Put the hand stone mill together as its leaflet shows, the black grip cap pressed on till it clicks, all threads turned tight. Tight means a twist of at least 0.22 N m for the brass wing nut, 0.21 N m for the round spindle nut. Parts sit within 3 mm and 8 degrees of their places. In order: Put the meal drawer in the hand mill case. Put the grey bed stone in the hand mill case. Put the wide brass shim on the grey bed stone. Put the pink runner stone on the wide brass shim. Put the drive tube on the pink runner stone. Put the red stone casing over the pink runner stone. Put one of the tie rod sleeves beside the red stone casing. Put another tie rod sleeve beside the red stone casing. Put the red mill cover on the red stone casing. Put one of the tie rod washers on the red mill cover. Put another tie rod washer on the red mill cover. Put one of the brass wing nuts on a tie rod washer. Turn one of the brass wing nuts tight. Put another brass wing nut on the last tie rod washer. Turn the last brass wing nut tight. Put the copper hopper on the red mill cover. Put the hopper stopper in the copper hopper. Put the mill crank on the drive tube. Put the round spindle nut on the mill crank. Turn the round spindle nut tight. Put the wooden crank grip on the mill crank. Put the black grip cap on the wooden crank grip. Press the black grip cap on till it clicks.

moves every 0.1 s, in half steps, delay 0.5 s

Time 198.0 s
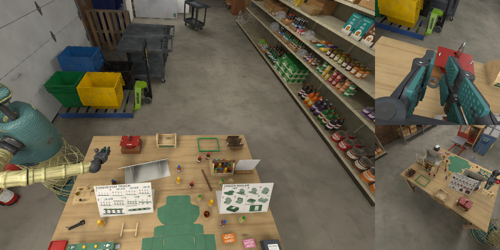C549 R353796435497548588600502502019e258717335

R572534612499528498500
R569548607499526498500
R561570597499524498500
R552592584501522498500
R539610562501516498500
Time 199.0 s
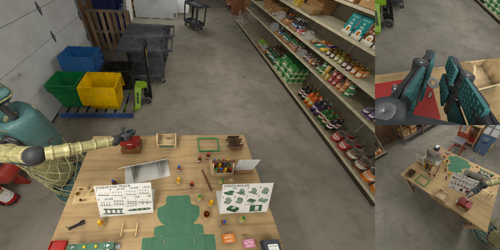C549 R390812492536550579591501458019e289728376

hold
hold
hold
hold
hold
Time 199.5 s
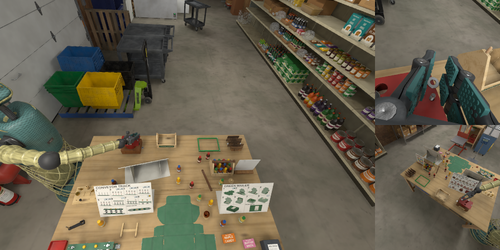C549 R393833498540549577589500454019e296747378

R500502500
hold
R500500500
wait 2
R500502494
R499504487
R500506484502500501500
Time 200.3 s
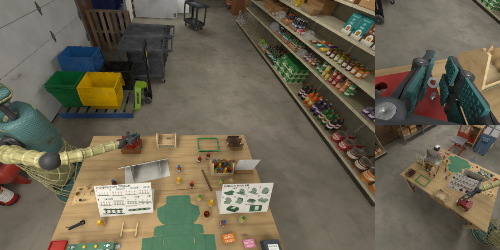C549 R393833498540549577589500454019e296747378

R500506485
R500506492
R501506498
R500506500
R500508500
R500508500
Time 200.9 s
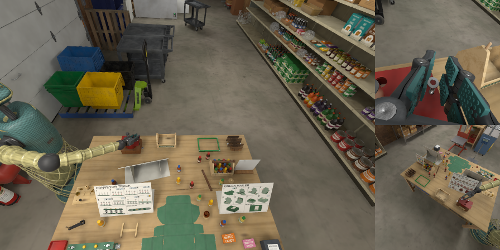C549 R393834495540549578589500454019e296748376

R498508499
hold
R500502500
hold
hold
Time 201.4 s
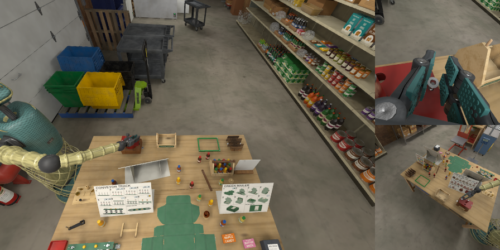C549 R393836494540549578589501454019e296750375

R500506500
R500514500
R500516500
R500514500500500500514
hold
hold
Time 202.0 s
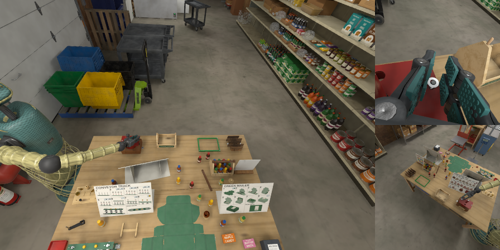C549 R393837494540549578589500454019e296751375

hold
hold
hold
R499478502
R498456499
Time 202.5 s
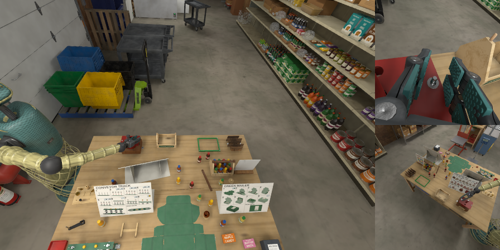C549 R394840494540549578589500454033e297754375

R492448490498500499500
R482458473495500503500
R465480443488498505500e471426484
R447500418481498508494e462414480
R435516400477498508500e457408484
R431524393475496510500e455408492
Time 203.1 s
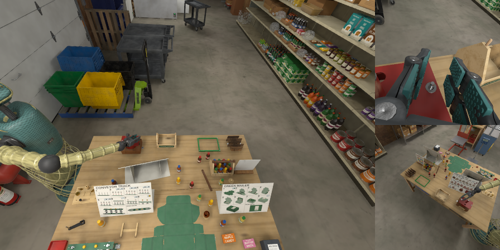C549 R393833493540549577589500454033e295747374

R430530390472496511500e456414501
R430530388472496513500
R428530388474496514500
R428528390474494512500
R428530390472494511500
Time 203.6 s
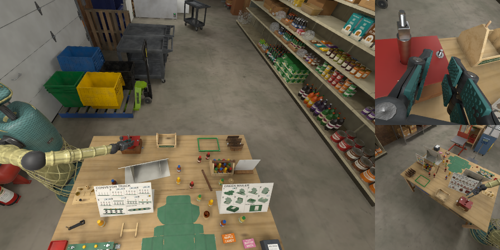C549 R381833474537561570589498455027e287730370

R428530388472496513500
R430530390474496514500
R430530390474494514500
R428530388474494514500
R428528388472494513500
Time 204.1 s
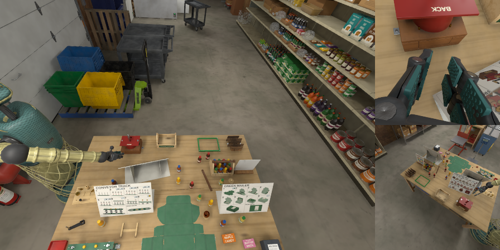C549 R362841444528579555591497459027e276710369

R428528390472494513500e488472536
R430528390474496514500e493480533
R433532393476496512500
R438534405476494512500
R456534432483496510500
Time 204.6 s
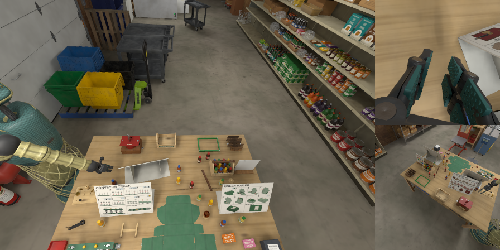C549 R341849411516593534593498464027e267696376

R475530462488498505500
R488520482
hold
R500500500499500502500
hold
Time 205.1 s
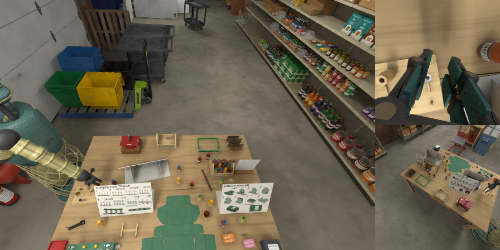C549 R325857387506598517595500467027e266693381

hold
R500504500497514495500
R502506501495528488500
R502508501492538483500
R502508501493542480500
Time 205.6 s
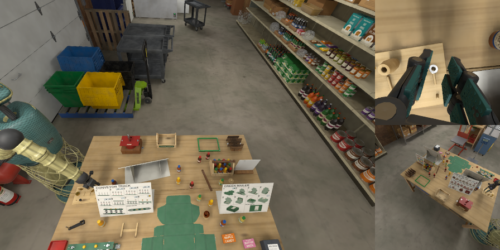C549 R323860383504599513595500468027e269695382

R504510499495544478500
R505512497498544477500
R502518499499536481500
R500524500502524486500
R499540502502512492500
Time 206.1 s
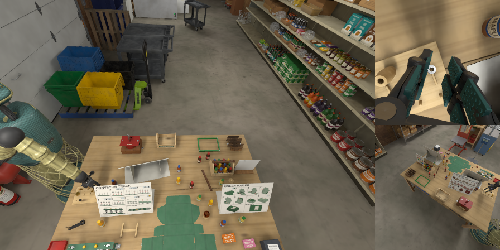C549 R324862383515599507585491448027e269694385

R501548498
R502544501
R501526502498500499490
R498510501
hold
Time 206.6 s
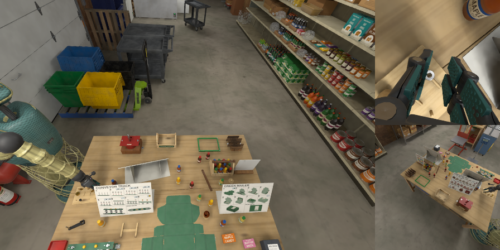C549 R325867383532595499562478425027e269697378

R501508498502500501496
hold
hold
R501494498
R501484498
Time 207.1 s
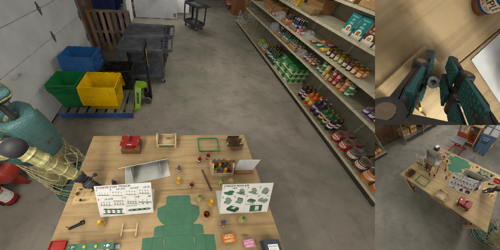C549 R325874383533595498561477424019e274704374

R500484500
hold
hold
hold
R499474502500498500500
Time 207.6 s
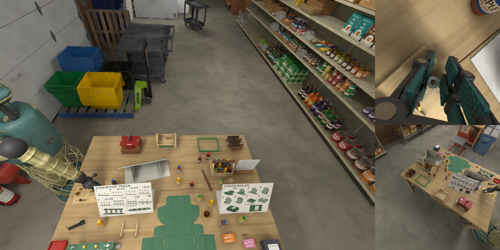C549 R325873383532595499561478424019e273704374

R502444509500496500500
R506418531506490502500
R510410554511482505500
R519420577516474508500
R524438595522466512500e475472510
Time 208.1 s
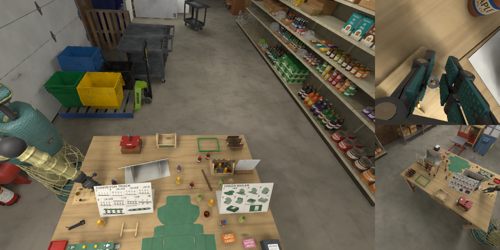C549 R325870383532595499562478425019e271701375

R527456609524460511500e491496487
R525468610525458509500e505512474
R526474614525458509500e518524472
R526476614525456509500e526534474
R526480614525456507500
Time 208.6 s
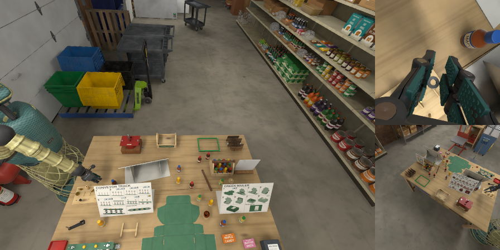C549 R328851396528595513574487434019e262688383

R526480612524456504500
R526478612524456504500
R526478614522454502500
R526480614520454501500
R526480612520456501500
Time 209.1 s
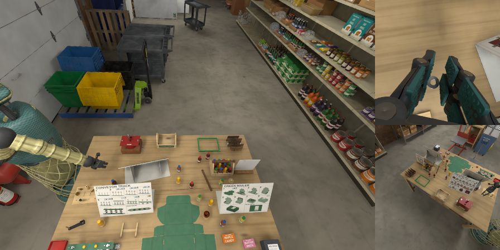C549 R334842426509591539594505466019e264690381

R524480612521456499500
R524480612519454497500
R525482610518456496500e551564542
R525482610518456496500
R521488599516460496500
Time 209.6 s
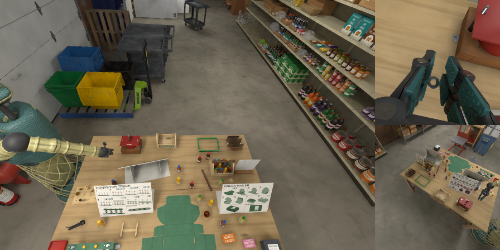C549 R341837456486583555599511509019e275702382

R518498581512466495500
R511512553509480496500
R505520526505490497500
R502516509
hold
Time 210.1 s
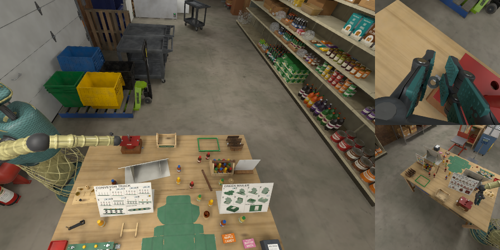C549 R348831488462574556585503553019e290721397

hold
hold
R507502498
R514506493501500502500
R514508493
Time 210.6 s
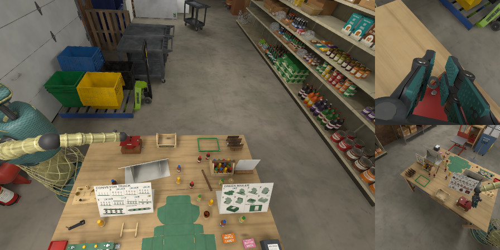C549 R350834495458572555579499562019e294728402

R514506495
R509504498
R502506499
R502508499
R502508499
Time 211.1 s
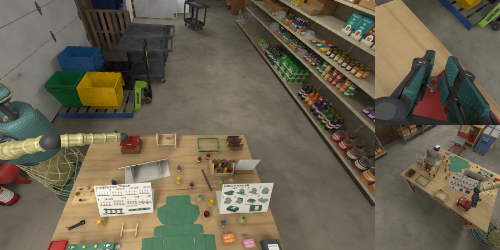C549 R352835495457571555579499562019e295730402

R500508500
R498508501
hold
hold
R500500500
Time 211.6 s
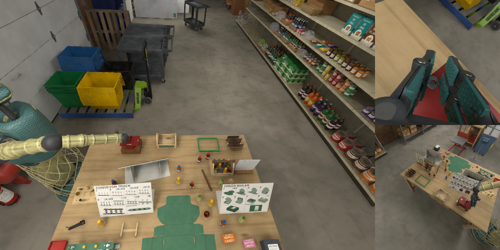C549 R354837494457572555579499562019e296732403

hold
hold
R500504500
R500510500
R500512500
R502512501500500500514
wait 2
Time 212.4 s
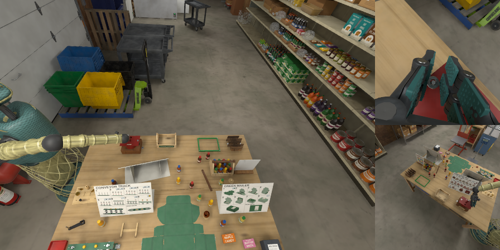C549 R353838494457572555579499562019e296733403

hold
hold
hold
R500478500
R498456499
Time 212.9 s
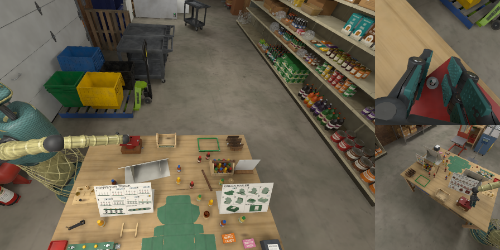C549 R354841494457571555579499562033e297734403

R495448495501498498500
R488456484499498496500
R476472458496494491500e474454464
R460490432496488484489
R447506411495486480500
R438518399491484479500
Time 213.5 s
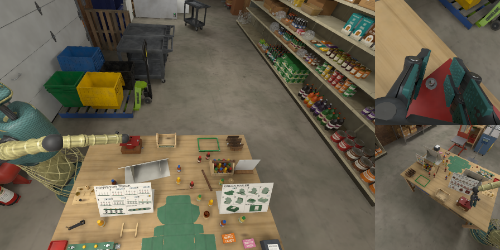C549 R353835494458572555579499562033e294729402

R436524396489482479500
R438526399489480479500e457452445
R438526399489480479500
R437526394489480480500
R436526396489480480500
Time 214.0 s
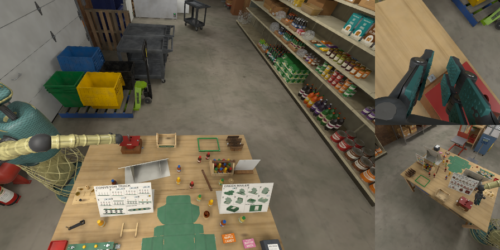C549 R345831480462578550574492567022e288718392

R438526399488480482500
R436526396486480482500e453462467
R439526395486480482500
R439526395486478482500
R438526397486478484500
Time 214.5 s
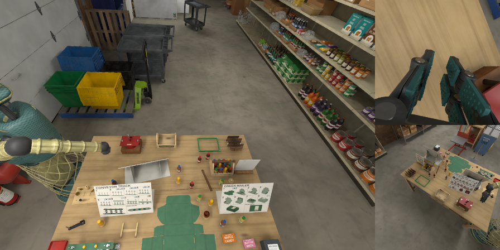C549 R328838452472588537559485580022e275705377

R438526399483478485500
R438524397483478485500
R437524394483478485500e467468508
R438526397483480485500e475472516
R443528402483480487500e490476530
